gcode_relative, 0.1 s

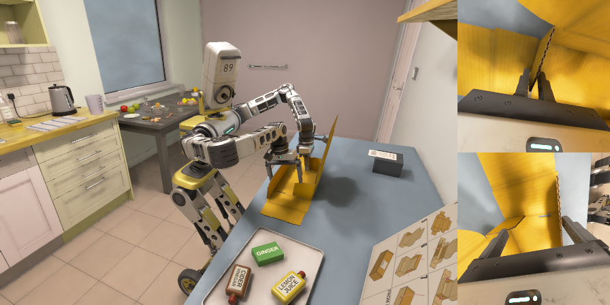R 414 -120 922, 24 -1 -97, -97 5 -24, 109. L 467 119 873, 16 0 -99, -4 -100 0, 18. Base. Camera 585 -981 1434, -40 82 -42, 90 43 -2

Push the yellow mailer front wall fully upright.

T1 G91 G1 X0.0 Y0.0 Z0.0 A0.0 B0.0 C0.0 S110.0
T2 G91 G1 X-1.9 Y0.7 Z20.7 A-0.1 B0.4 C0.2 S18.0
